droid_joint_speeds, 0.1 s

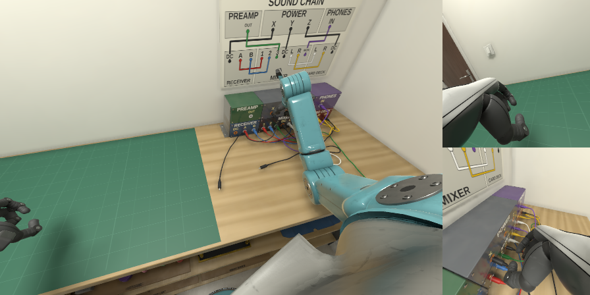R joints 32 32 18 104 -3 -108 98, 496 -562 128, 57 0 -82, -35 -91 -24, 12, tips 17 28 106, 17 66 108, 6 44 74. L joints 31 54 -31 130 17 -69 78, 525 242 119, 38 -28 -88, -90 -32 -29, 12, tips 17 -28 107, 17 -66 108, 6 -44 74. Torso joints 273. Base. Head -33 45. Camera 149 -44 510, 59 -39 -71, -55 -84 0

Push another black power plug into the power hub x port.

[0.10, -0.05, -0.10, -0.30, -0.06, 0.23, 0.06, 0.92, 0.000, -0.029, 0.010, -0.010, 0.028, 0.010, 0.000, 0.000, 0.020, -0.01, 0.01, 0.00, 0.02, -0.01, -0.01, 0.01, 0.88, 0.000, 0.000, 0.000, 0.000, 0.000, 0.000, 0.000, 0.000, 0.000, 0.000, 0.000, 0.000, 0.00, 0.00, 0.00]
